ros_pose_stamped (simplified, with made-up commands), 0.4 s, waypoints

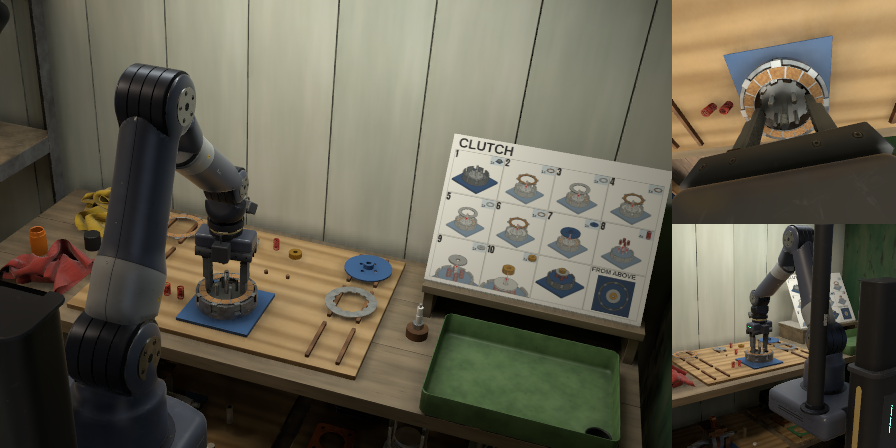R 458 0 69, 0 0 -100, 14 -99 0, 59. Base. Camera -720 -532 938, 84 23 -49, 29 -95 6
pose: {position: {x: 0.4577, y: 0.0004, z: 0.0691}, orientation: {x: 0.998, y: 0.070, z: 0.000, w: 0.001}}
gripper: {position: 0.0592}
base: {forward: 0.0000, left: 0.0000, turn_left: 0.000}

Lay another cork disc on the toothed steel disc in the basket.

pose: {position: {x: 0.4569, y: 0.0007, z: 0.0620}, orientation: {x: 0.998, y: 0.070, z: 0.000, w: 0.001}}
gripper: {position: 0.0625}
base: {forward: -0.0001, left: 0.0000, turn_left: 0.000}
